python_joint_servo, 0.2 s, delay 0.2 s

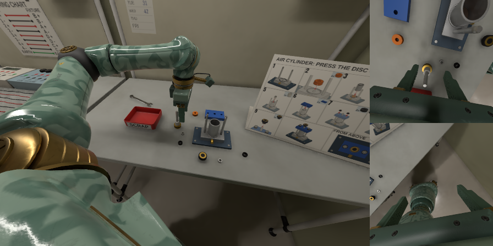R joints 146 45 -102 100 -104 129 -171, 464 -227 264, 0 0 -100, 0 -100 0, 110. L joints 118 65 -96 117 137 -115 31, 458 310 86, 0 1 -100, -85 -53 0, 56. Torso joints 219. Base. Head 42 44. Camera 181 55 396, 54 48 -69, 67 -75 0
right.servo_j([2.542, 0.785, -1.779, 1.747, -1.817, 2.256, -2.981])
right.gripper.move(0.110)
left.servo_j([2.064, 1.142, -1.682, 2.038, 2.384, -2.012, 0.548])
left.gripper.move(0.056)
torso.move(0.219)
base.move(0.000, 0.000, 0.000)
head.move(0.729, 0.765)

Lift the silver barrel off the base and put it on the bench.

left.servo_j([2.133, 0.846, -1.678, 1.917, 2.481, -2.004, 0.716])
